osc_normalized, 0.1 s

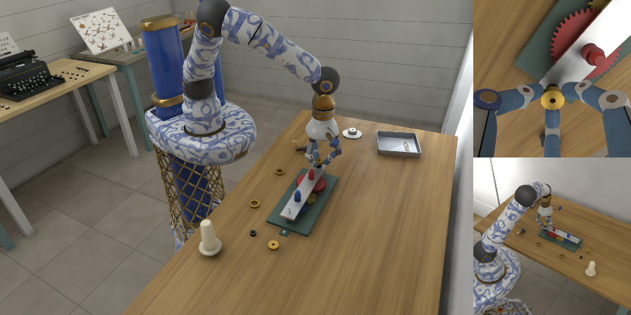R 502 132 912, 0 0 -100, -85 -52 0, 25, tips 0 -20 145, 17 11 146, -19 11 147. Base. Camera 1027 -524 1504, -68 46 -57, 60 79 -8

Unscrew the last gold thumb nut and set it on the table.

[0.002, 0.001, 0.001, 0.001, 0.000, -0.314, 0.60, 0.000, -0.013, 0.001, 0.000, 0.000, 0.000, 0.000, 0.000, 0.000, 0.000, 0.000, 0.000]
